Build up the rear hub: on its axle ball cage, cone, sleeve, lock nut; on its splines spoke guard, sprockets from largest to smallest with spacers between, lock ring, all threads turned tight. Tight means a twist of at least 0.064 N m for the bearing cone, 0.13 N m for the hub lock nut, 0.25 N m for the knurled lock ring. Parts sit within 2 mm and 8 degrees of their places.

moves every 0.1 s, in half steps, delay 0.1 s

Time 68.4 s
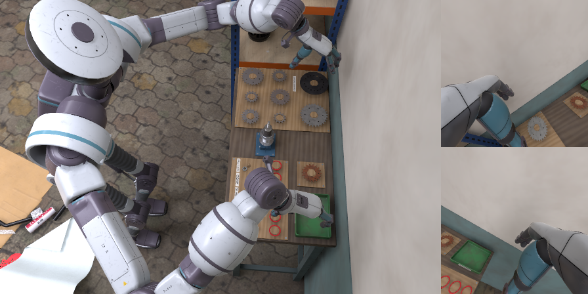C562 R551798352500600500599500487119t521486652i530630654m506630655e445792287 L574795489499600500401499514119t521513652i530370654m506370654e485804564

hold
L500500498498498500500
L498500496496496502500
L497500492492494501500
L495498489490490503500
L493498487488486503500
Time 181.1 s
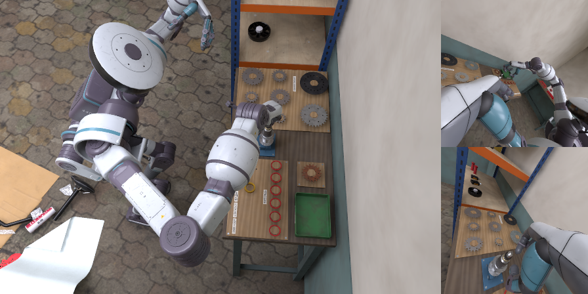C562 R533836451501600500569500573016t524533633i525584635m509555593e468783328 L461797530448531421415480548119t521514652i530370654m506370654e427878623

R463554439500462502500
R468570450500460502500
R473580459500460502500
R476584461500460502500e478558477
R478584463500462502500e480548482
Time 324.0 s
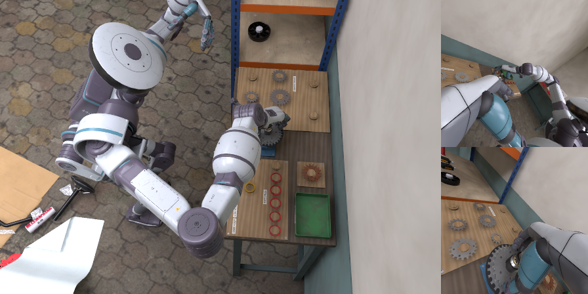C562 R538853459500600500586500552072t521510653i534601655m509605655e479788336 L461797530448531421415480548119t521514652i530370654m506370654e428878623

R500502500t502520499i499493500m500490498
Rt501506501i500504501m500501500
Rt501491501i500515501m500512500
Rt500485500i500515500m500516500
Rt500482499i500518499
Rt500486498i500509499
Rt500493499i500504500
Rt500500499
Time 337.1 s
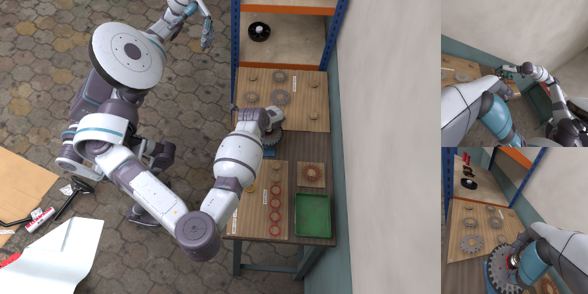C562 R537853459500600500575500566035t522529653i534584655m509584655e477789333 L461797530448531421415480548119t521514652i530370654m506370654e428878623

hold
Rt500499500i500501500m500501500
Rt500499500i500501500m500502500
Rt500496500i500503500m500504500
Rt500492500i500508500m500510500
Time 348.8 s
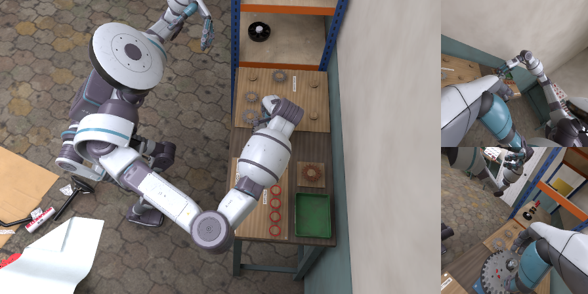C562 R537840460500600499487501599063t521515653i534597654m509600655e487804341 L461797530448531421415480548119t521514652i530370654m506370654e428878623

R502522500500498500500
R502516500
R500512500
hold
R500502500
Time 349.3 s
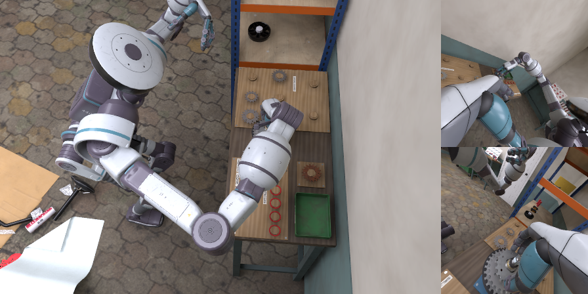C562 R537845460500600499487501599063t521515653i534597654m509600655e487807340 L461797530448531421415480548119t521514652i530370654m506370654e428878623

hold
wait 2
R500506500
R500512500500502500500
Re496500496
R502502500
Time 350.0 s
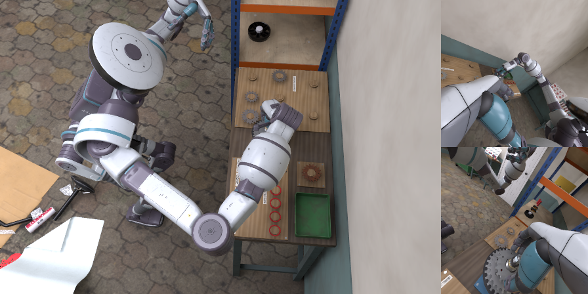C562 R537847460500600499487501599063t521515653i534597654m509600655e487808340 L461797530448531421415480548119t521514652i530370654m506370654e428878623

R502500500500496500500
R502500502500494500500
R500500502500498500500
R498500502500504500500
R498502500500508500500
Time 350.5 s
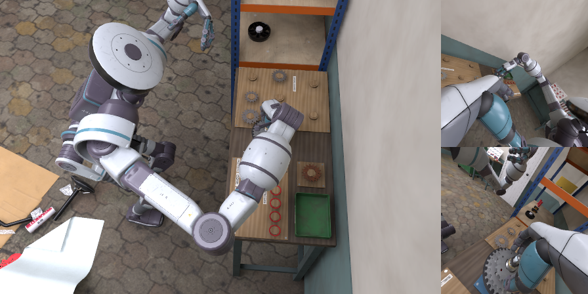C562 R537847460500600499486501599063t522515653i534597654m509600655e487808341 L461797530448531421415480548119t521514652i530370654m506370654e428878623

R498500500502508500500
R498500498502502498500
R500500498500496500500
R502500498500492500500
R502500500500492500500
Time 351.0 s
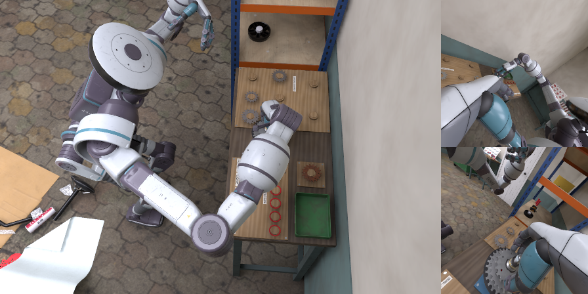C562 R537847460500600500487500599063t521515653i534597654m509600655e486808340 L461797530448531421415480548119t521514652i530370654m506370654e428878623

R502500500500498500500
R504500500500504500500e498492498
R502502500
R500502500
hold
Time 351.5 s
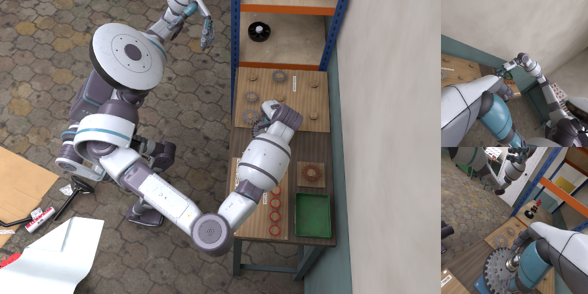C562 R537847460500600500487500599063t522515653i534597654m509600655e487808340 L461797530448531421415480548119t521514652i530370654m506370654e428878623

hold
hold
R500514500
R500526500
R500526500
R500514500
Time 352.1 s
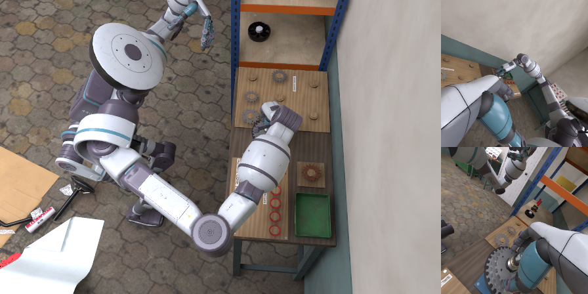C562 R537851460500600500487500599063t522515653i534597654m509600655e486810340 L461797530448531421415480548119t521514652i530370654m506370654e428878623

R500506500
hold
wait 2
Rt501517499i499495500m499491498
Rt500504500i500504501m500501499
Rt500490500i500515500m500511499
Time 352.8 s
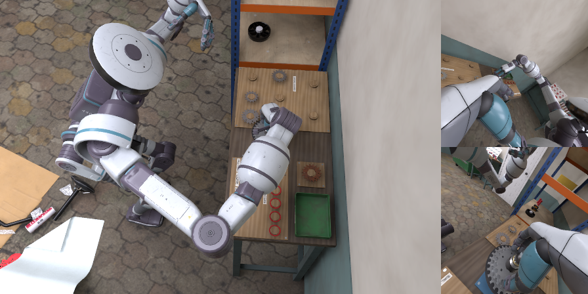C562 R537852460500600500487500599063t522515653i533597654m509600655e486811339 L461797530448531421415480548119t521514652i530370654m506370654e428878623

Rt500485500i500518500m500515500
Rt500482499i500518499m500514500
Rt500487499i500507500m500507500
Rt500495500
R500500500t500501500i500499500
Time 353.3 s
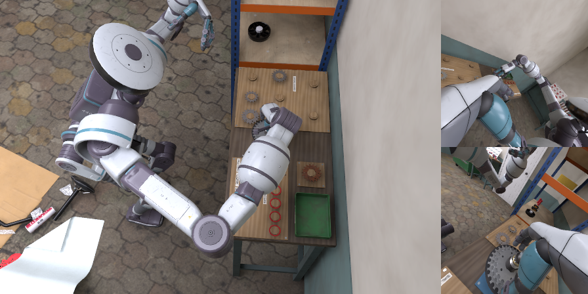C562 R537852460500600500487500599096t522499653i533617654m509616655e486811340 L461797530448531421415480548119t521514652i530370654m506370654e428878623

hold
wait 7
R500498500
R500496500
R500486500
R500474500e500480502
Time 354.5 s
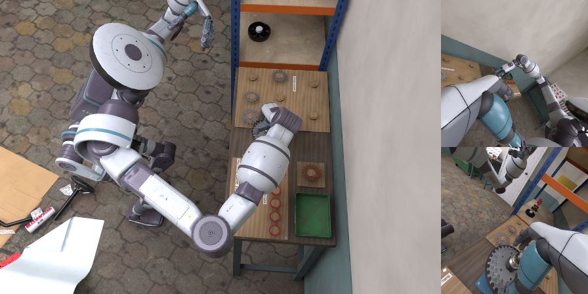C562 R537852460500600500487500599095t522500653i533616654m509616655e486811340 L461797530448531421415480548119t521514652i530370654m506370654e428878623

R500456500
R500436500
R500432500
R500440500e501466506
R500460502e501472506
